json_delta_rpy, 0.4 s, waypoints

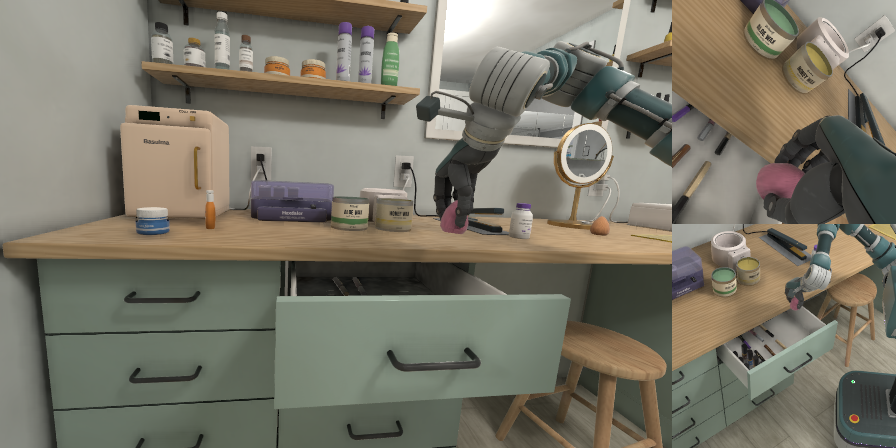R 453 12 855, -6 -9 -99, 70 -71 2, 30, tips 15 24 124, 21 68 125, 4 70 125, -12 63 122, -27 65 109. Camera 304 557 915, 59 -79 -16, -80 -60 5

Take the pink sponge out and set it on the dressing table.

{"arm": {"position": {"x": 104.0, "y": 28.6, "z": 0.0}, "rotation": {"roll": 0.5, "pitch": -3.6, "yaw": 17.5}, "grip": 0.15, "thumb": {"thumb_x": 0.0, "thumb_y": 4.3, "thumb_z": -0.6}, "index": {"index_x": 0.0, "index_y": -3.5, "index_z": -0.9}, "middle": {"middle_x": 0.0, "middle_y": -2.4, "middle_z": -0.6}, "ring": {"ring_x": 0.0, "ring_y": -1.2, "ring_z": 0.0}, "little": {"little_x": 0.0, "little_y": -1.2, "little_z": 0.0}}}
